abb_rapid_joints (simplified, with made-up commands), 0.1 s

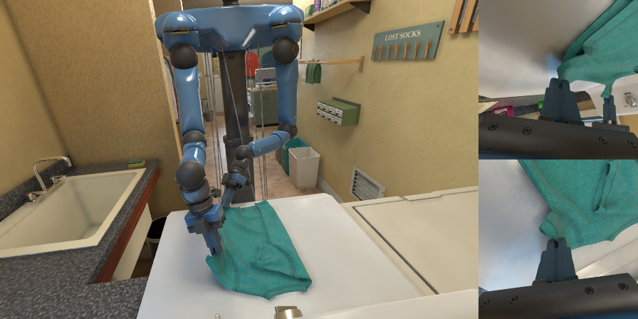R joints -3 27 74 10 -87 18, 646 -148 1008, 23 19 -96, 23 94 24, 4. L joints -52 -10 103 -16 -46 -6, 398 -114 979, 61 -46 -65, 77 54 34, 4. Torso joints 843. Base. Camera 1113 -103 1478, -91 7 -40, 11 99 -7
T_ROB_R: MoveAbsJ [-2.8,26.9,73.5,10.3,-86.7,18.5], v10, fine, tool0;
T_ROB_R: g_MoveTo 3.5;
T_ROB_L: MoveAbsJ [-51.5,-10.1,103.2,-15.9,-45.5,-5.6], v10, fine, tool0;
T_ROB_L: g_MoveTo 3.7;
Set_torso [843.5];
Set_base [0.0,0.0,0.0];

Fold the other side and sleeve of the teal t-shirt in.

T_ROB_R: MoveAbsJ [-4.7,26.3,75.3,7.9,-86.5,17.4], v100, fine, tool0;
T_ROB_R: g_MoveTo 1.9;
T_ROB_L: MoveAbsJ [-51.7,-11.8,103.1,-18.7,-40.7,4.3], v150, fine, tool0;
T_ROB_L: g_MoveTo 0.7;
Set_base [-0.2,0.0,0.0];
